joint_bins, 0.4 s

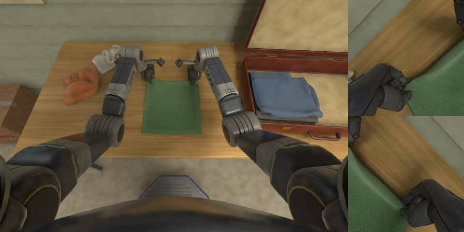R joints -5 45 -13 44 9 -64 5, 631 -89 833, -23 0 -97, 96 16 -23, 1, tips 16 41 123, 19 58 125, 3 58 125, -12 53 122, -28 54 109. L joints -3 44 -8 46 8 -65 0, 633 121 834, -23 -1 -97, -96 16 23, 0, tips 17 -44 122, 22 -60 125, 4 -58 124, -13 -54 122, -27 -56 109. Torso joints 655. Base. Head 0 63. Camera 98 0 1496, 45 0 -89, 0 -100 0

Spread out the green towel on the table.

125 143 129 98 131 138 124 0 128 128 128 128 128 128 128 128 128 128 128 128 128 128 128 126 143 129 100 130 137 126 0 128 129 129 128 128 128 128 128 128 128 128 128 128 128 128 128 128 128 128 128 128
